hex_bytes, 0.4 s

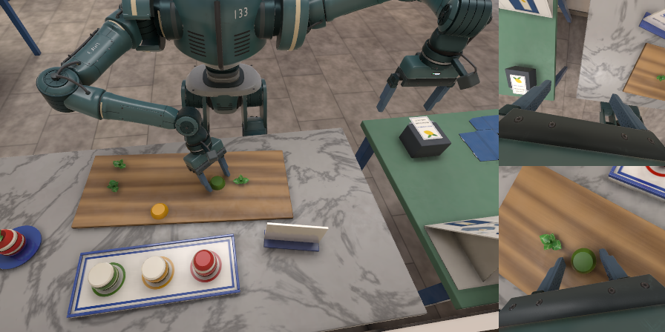R -78 692 436, 31 91 -28, -68 1 -73, 64. L 391 436 497, 0 100 0, -100 0 -6, 110. Base. Camera 1585, 2 82 58, 100 -3 0

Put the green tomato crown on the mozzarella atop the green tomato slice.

7ED80181D8008008009B5800800800800800800000800800800
